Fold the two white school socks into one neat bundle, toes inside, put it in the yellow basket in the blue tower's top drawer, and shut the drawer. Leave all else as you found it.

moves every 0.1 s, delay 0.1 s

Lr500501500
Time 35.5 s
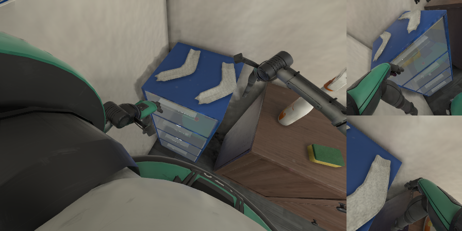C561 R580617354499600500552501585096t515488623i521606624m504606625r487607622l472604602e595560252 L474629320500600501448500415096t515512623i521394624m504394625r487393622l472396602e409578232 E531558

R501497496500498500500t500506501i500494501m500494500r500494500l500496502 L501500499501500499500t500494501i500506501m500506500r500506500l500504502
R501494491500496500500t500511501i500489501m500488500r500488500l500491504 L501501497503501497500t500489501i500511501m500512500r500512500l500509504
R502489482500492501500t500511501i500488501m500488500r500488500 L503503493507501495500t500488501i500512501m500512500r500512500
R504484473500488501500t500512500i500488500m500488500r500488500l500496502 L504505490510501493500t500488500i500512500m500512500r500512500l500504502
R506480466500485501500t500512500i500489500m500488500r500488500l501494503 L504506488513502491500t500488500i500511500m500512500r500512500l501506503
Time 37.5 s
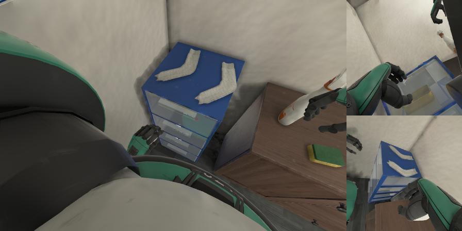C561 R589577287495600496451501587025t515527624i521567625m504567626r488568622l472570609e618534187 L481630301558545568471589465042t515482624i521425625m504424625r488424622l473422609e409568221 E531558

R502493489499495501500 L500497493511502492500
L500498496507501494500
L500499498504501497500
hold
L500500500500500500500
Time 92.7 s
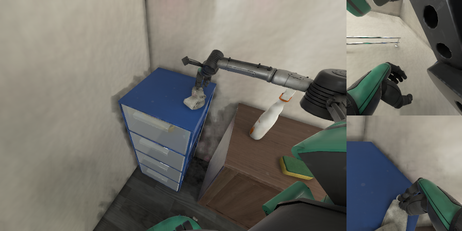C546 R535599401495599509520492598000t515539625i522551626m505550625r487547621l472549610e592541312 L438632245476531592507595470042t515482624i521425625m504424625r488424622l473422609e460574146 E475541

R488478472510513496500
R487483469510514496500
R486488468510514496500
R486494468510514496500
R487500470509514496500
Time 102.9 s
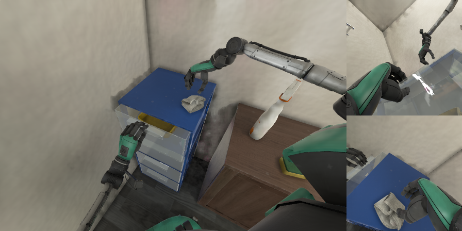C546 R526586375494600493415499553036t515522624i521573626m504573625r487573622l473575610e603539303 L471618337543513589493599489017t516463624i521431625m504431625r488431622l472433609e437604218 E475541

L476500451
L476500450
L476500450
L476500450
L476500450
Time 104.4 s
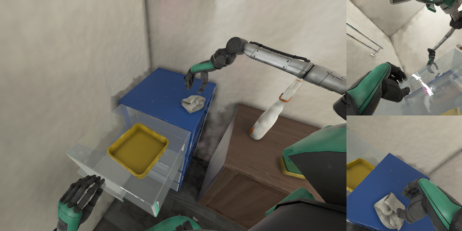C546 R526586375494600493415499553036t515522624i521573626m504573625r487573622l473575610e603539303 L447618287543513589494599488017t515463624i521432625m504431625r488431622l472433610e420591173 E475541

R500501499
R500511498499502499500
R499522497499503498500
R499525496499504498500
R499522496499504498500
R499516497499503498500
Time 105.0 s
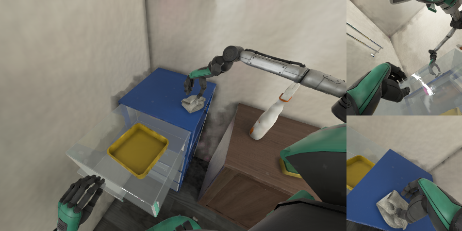C546 R526595374496600492418502557036t515522624i521573626m504573625r487573622l473575610e603540302 L447618286543513589494599488017t515463624i521432625m504431625r488431622l472433610e420591173 E475541

R499511498
R500507499
R500504499 Lr500507498l501502499
R500503499
R500503499
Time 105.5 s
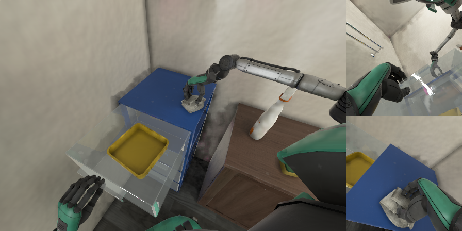C546 R526600373497600491419503558036t515522624i521573626m504573625r487573622l473575610e603541303 L447618287543513589494599488017t515463624i521432625m504431625r488431622l473433609e420591173 E475541

R500503500 Ll501504500
R500503500
R500502499
R499502499t500504500i500496500m500497500r500496500l500498500
R499502499t500506500i500494500m500495500r500494500l500496500
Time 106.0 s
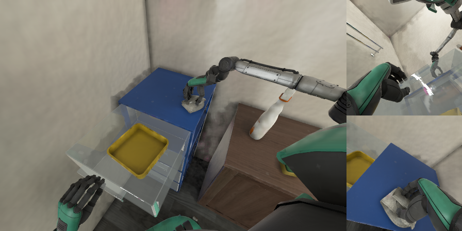C546 R526602373498600491419503558036t515522624i521572626m504572625r487572622l473575610e602542303 L447618287543513589494599488017t515463624i521432625m504431625r487431622l473433609e420591173 E475541

R500503499i500494500m500495500r500494500
R500503499t500504500i500494500m500495500r500494500l500496500
R500503500t500504500i500494500m500495500r500494500l500495500
Rt500504500i500493500m500495500r500494500l500495500 Ll500503499
R500502499t500505500i500493499m500495500r500494499l500495500
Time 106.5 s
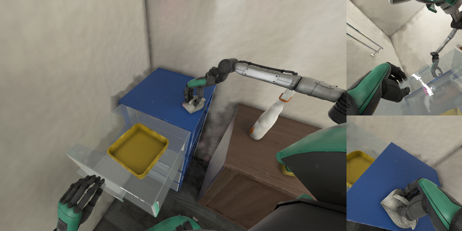C546 R526603373497600491419503558021t515528625i521564626m504564625r487562622l473568610e602542303 L447618287543513589494599488017t515463624i521432625m504431625r487431622l473433609e420591173 E475541

R500502499t500505500i500492499m500495500r500494499l500494500
Rt500506500i500492500m500495500r500494500l500494500
R500503499t500507500m500494500r500495500l500494500
Rt500503499i500497499m500494500r500495500l500494500
Rm500493499r500494500l500494500
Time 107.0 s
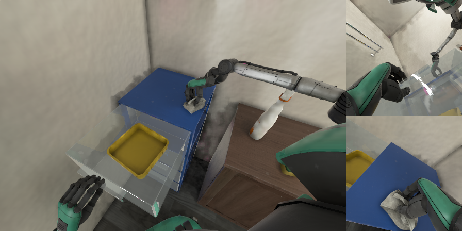C546 R526603373497600492419503558014t514529626i521558627m504558626r487554622l472559610e602542303 L447618287543513589494599488017t515463624i521432625m504431625r487431622l472433609e420591173 E475541

Rm500492499r500494500l500494500 L500500500
Rm500492499l500494499
Rt501508499i500496499m501497499r501499499l500497499
Rt501516496i499492497m501496497
Rt502522494i499489497m501495497l500499500
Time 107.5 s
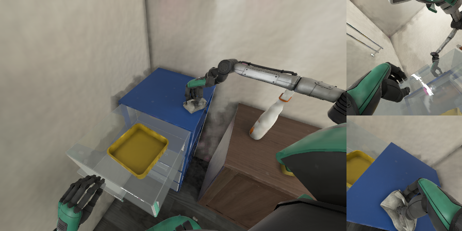C546 R526603373497600492419503558013t515528625i521557626m504554627r487548621l472550609e602542303 L447618287543513589494599488017t515463624i521432625m504431625r487431621l472433609e420591174 E475541

Rt502524493i499488496m500493497r500499500
hold
Lt505462478r500506499
Ri499488496
Rr500499500
Rt502522493m501492496
hold
R501504500
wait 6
R500497500
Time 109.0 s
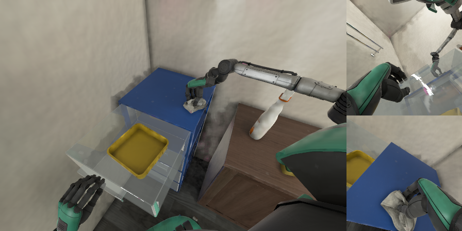C546 R526603373497600491419503558009t515531625i521556626m504554626r487548622l472549609e602542303 L447618287543513589494599488017t515463624i521432625m504431625r487431622l472433609e421591174 E475541

R501492500
R500484500
R496475498i500487495
R488473494500501499500
R480476490499501498500
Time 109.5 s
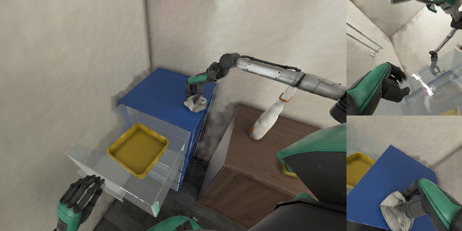C546 R525595372498600491419503558008t516532625i522556626m504554626r487548622l472549609e603540303 L447617287543513589494599488017t515463624i521432625m504431625r487431622l472433609e420591173 E475541

R470480485499501498500t501522493
R464483481499502498500
R464485480499502498500
R467486481499501498500m501491496
R474490485499501498500
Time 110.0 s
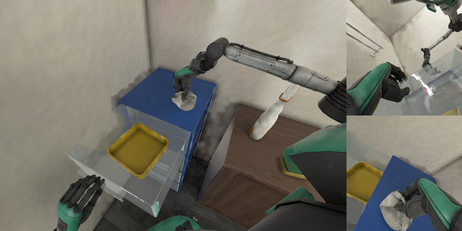C546 R509586363501599490421507561008t516532625i522555626m504554626r487548622l472549609e596541309 L447618287543513589494599488017t515463624i521432625m504431625r487431622l472433609e421591173 E475541

R483493490
R492497496
R498499499
hold
hold
Lt504462478m500511497r501507498l500503500
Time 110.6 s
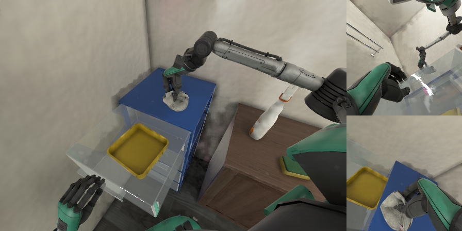C546 R502583360503599489421509561008t516531625i522555626m504554627r487548622l472549609e594541311 L447618287543513589494599488017t515463624i521432625m504431625r487431622l472433609e420591173 E475541

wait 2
R493500496
R484500491e494498505
R472500485501501501500
R464499480501502501500
R458501476501502501500
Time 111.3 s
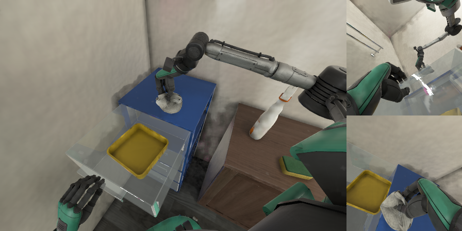C546 R492583354502599490422508562008t516531625i522555626m504554627r487548622l472549609e588542314 L447617287543513589494599488017t515463624i521432625m504431625r487431622l472433609e420591173 E475541

R457503475501501502500
R460510475501501502500
R466519475
R473530476
R478539478e483514503
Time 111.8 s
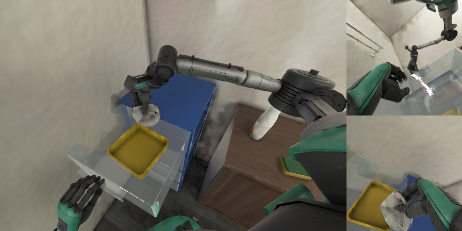C546 R472592341500600491423506564008t516531625i522555626m504554627r487548622l472549609e575548320 L447617287543513589494599488017t515463624i521432625m504431625r487431622l472433609e421591173 E475541

R484544483
R490546488
R495549493
R498551498
R500552500
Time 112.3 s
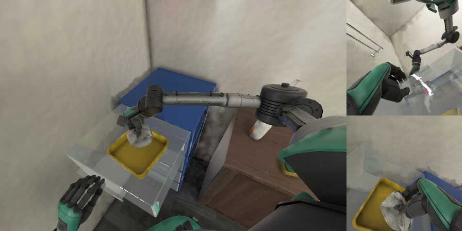C546 R467617336500600491423506564008t516531625i522555626m504554627r487548622l472549609e570558318 L447617287543513589494599488017t515463624i521432625m504431625r487431622l472433609e420591173 E475541

R501551500e494518494
R500550500e493517494
R499547501e491518493
R497541503e489516494
R495534504
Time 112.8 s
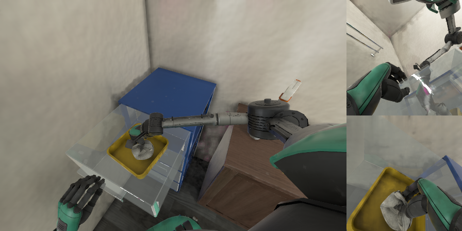C546 R466643336500600490423506564008t516531625i522555626m504554627r487548622l472549609e566568315 L447618287543513589494599488017t515463624i521432625m504431625r487431622l472433609e420591173 E475541

R494527505
R494522506
R493518506
R494514505
R496509504
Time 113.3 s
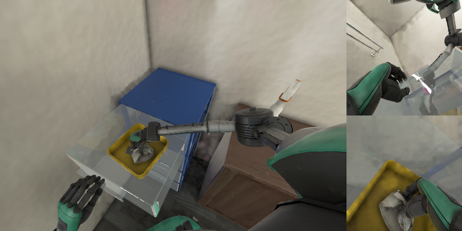C546 R463655339499600491423506564008t516531625i522555626m504554627r487548622l472549609e559573313 L447617287543513589494599488017t515463624i521432625m504431625r487431622l472433609e421591173 E475541

R497506503
hold
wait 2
R500500500
hold
hold
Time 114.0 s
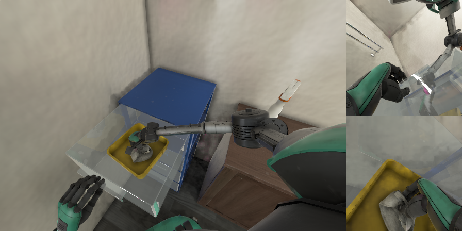C546 R462655340499600491423505564008t516531625i522555626m504554627r487548622l472549609e558573313 L447618287543513589494599488017t515463624i521432625m504431625r487431622l472433609e420591173 E475541

hold
R500500500
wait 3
Rt501522493i498489496m500492497
R500502500t500513496i498496498m500499498r499507501l498506501
R501503500t500499498i499509499m500511498r499517501l498515502
Rt500491499i500518500m501512498r500519500l500521500
R501502500t500489500i500515499m501515499r501518500
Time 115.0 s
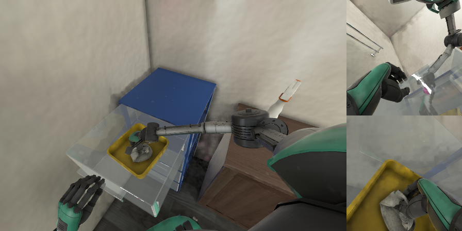C546 R462656340499600491423505564020t516529624i521564626m504563625r487562622l470564610e558574313 L447617287543513589494599488017t515463624i521432625m504431625r487431621l472433609e420591173 E475541

Rt499489500i500512499m500510500r501510499
Rt499493500i500504499m500505500l501505500
Rt500498500i499500500l501504500
Rt500502500i500498500r500501500
Rt500505500i500501500r500498500l500499500
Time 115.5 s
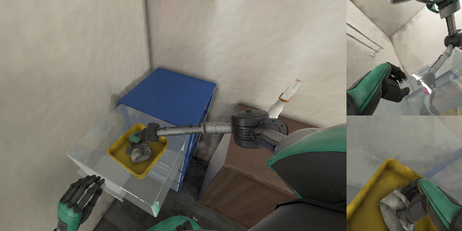C546 R462656340499600491423505564039t515519624i521574625m504572625r488572622l472575609e558574313 L447617287543513589494599488017t515463624i521432625m504431625r487431622l472433609e421591173 E475541

R500500499t501511499i500498500m500498500r500497500l500496500
R501500499t501516497i500494499m500496499r500497500
Rt501515496i500493499m500496499r500497500l500497500
R501500499t500507499m500497500r500497500l500497500
R501500499t500499500i500499500r500497500l500497500
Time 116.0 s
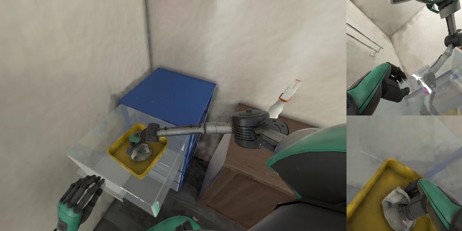C546 R462656339499600491423505564018t516536622i521569624m504569624r488568622l472570609e558574313 L447617287543513589494599488017t515463624i521432625m504431625r487431621l472433609e420591173 E475541

R502500499t500496502r500497500l500497500
Rt500496501m500499500
R501500499t500497501i500501501r500498500
R501500499l500499500
R502500499t500498500
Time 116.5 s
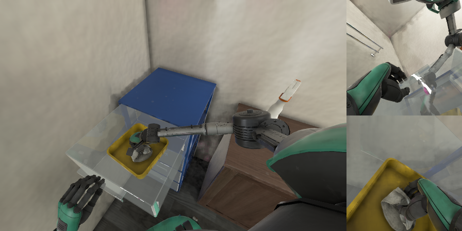C546 R463656339499600491423505564023t515530623i521570625m504567625r488564622l472567609e559574313 L447617287543513589494599488017t515463624i521432625m504431625r487431622l472433609e421591173 E475541

R502499499t500498501r500499500 Lt505462479r500506499l500502499
R501497499
R500493499
R500486500l501499500 Lm501512496l500504500
R500480500
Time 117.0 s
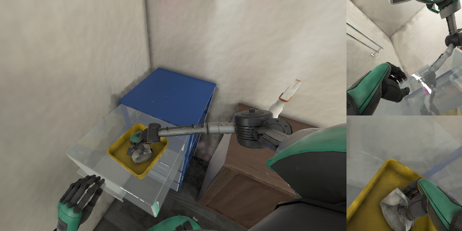C546 R464653338499600491423505564026t515528624i521570625m504567625r488564622l472566609e561573313 L447617287543513589494599488017t515463624i521432625m504431625r487431622l472433609e421591173 E475541

R500474500
R500472500 Ll500502500
R500477500
R500485500t500493500i500502500m500505501r500508500l500509500
hold
